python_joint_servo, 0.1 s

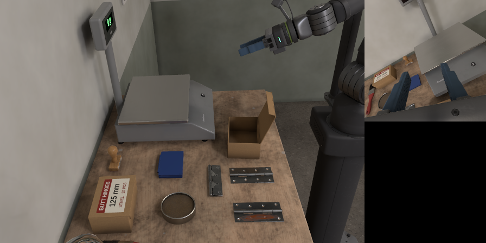R joints 65 -17 123 -73 29 -86, 94 -407 307, -9 -92 -38, -97 17 -19, 54. Camera 1084 -527 737, -82 -7 -57, -4 100 -7
arm.servo_j([1.138, -0.303, 2.154, -1.266, 0.508, -1.493])
arm.gripper.move(0.054)

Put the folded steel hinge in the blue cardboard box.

arm.servo_j([1.229, -0.205, 2.155, -1.424, 0.188, -1.577])
